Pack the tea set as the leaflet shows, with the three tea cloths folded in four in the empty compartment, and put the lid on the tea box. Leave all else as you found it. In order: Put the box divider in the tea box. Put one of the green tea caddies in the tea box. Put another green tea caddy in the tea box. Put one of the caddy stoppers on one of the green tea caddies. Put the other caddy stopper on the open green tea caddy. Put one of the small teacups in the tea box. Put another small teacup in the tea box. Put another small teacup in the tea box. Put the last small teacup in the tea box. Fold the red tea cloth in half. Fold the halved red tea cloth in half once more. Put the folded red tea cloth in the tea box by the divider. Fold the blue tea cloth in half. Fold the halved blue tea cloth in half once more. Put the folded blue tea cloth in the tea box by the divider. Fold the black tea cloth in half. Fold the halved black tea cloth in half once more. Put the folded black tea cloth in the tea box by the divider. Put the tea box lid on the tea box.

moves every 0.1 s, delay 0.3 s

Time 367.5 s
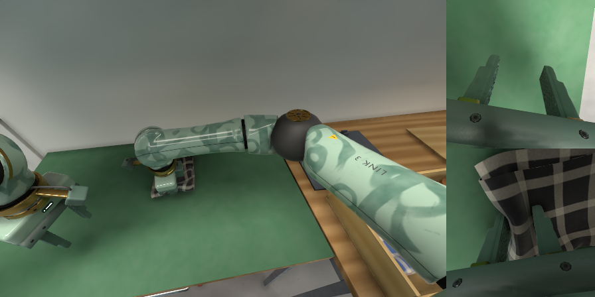C546 R463624326496599515476485596028e536557311 L425601284500600500479500402049e369548239 E490546

R499501505
R499500504500500501492
R499500504
R500500504500500500494
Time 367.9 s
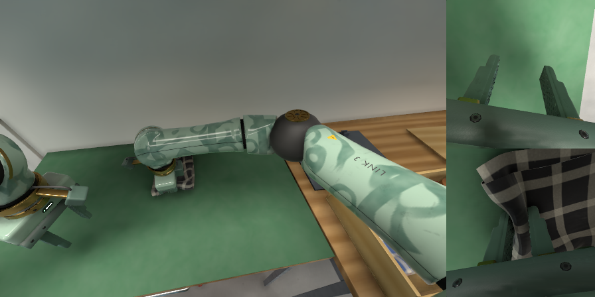C546 R463624327497599515477485596018e535557311 L425601284500600500479500402049e369548239 E490546

R500500504501500500494
R500502505
R500502504
hold
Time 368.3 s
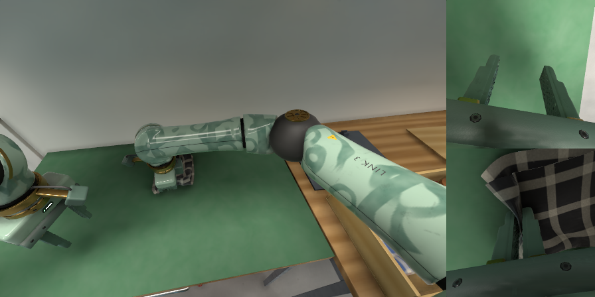C546 R462624328496599515476485596006e535557311 L425601284500600500479500402049e369548239 E490546

R501502502
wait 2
R501501502500500500500
R501499502
R501496503499500500500
R501493503499500499490
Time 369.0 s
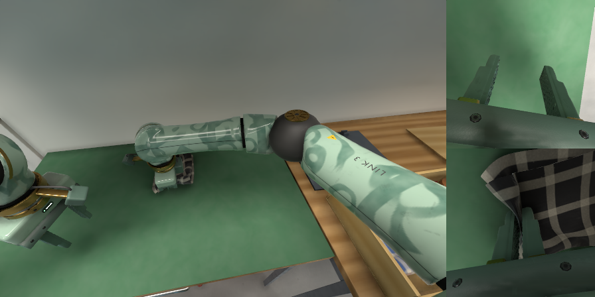C546 R462624329496599515476484596006e535557311 L425601284500600500479500402049e369548239 E490546

R501490503499501499500
R501488502498501500500
R501486502498501500500
R501486502498500499500
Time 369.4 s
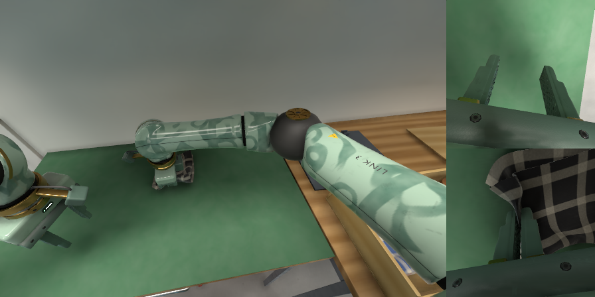C546 R463621330496599514476486596003e535556311 L425601284500600500479500402049e369548239 E490546

R501486502498500499500
R502486503498501500500
R503485504498501500500
R504484504498501499500
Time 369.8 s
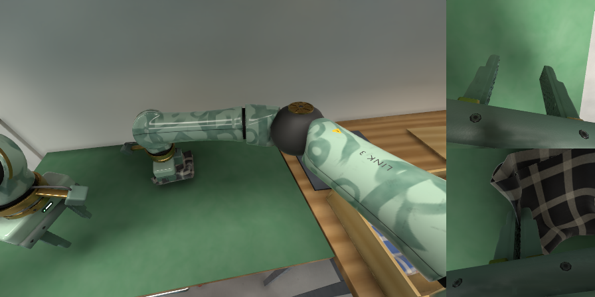C546 R463616331497599511477489597003e535553311 L425601284500600500480500402049e369548239 E490546

R505483504498501499500
R505483504498502499500
R505483505497502500500
R505484504497501500500
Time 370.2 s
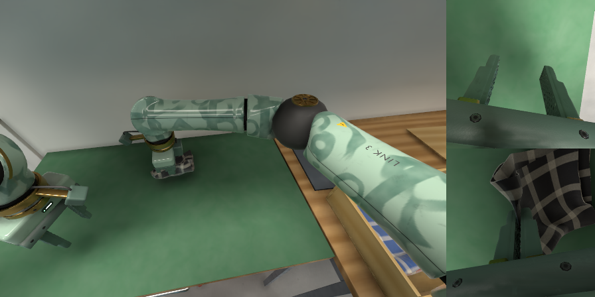C546 R464610332498600508479492597003e536549312 L425601284500600500480500402049e369548239 E490546

R507484503498501499500
R509483502498501499500
R511483501
R513483500498501500500
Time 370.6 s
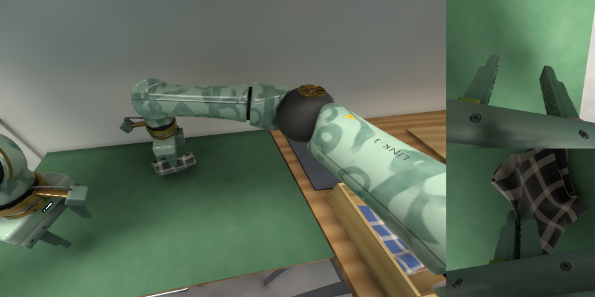C546 R466603334498600504481495598003e537545312 L425601284500600500479500402049e369548239 E490546

R514484498
R514484498498501499500
R513485498
R512487498
